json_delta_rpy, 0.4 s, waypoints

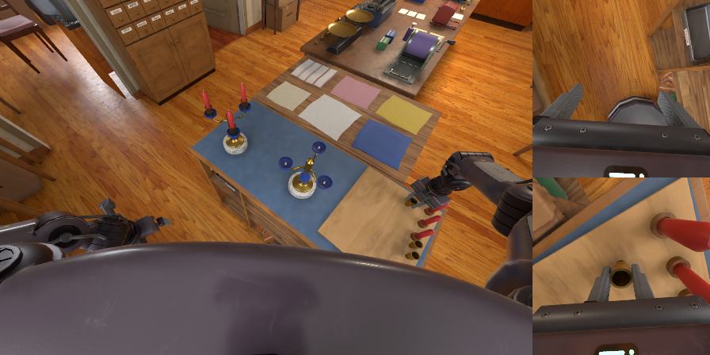R 461 -573 800, 0 0 -100, -88 -48 0, 29. L 233 393 922, 25 18 -95, 57 -82 -1, 110. Base. Camera 119 5 1541, 48 4 -88, 8 -100 0

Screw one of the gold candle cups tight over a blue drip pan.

{"right": {"position": {"x": 1.2, "y": 0.5, "z": 7.9}, "rotation": {"roll": 0.1, "pitch": -0.2, "yaw": 0.0}, "grip": 0.21}, "left": {"position": {"x": 0.1, "y": -0.3, "z": 0.1}}, "base": {"forward": 0.1, "left": 0.0, "turn_left": 0.0}}
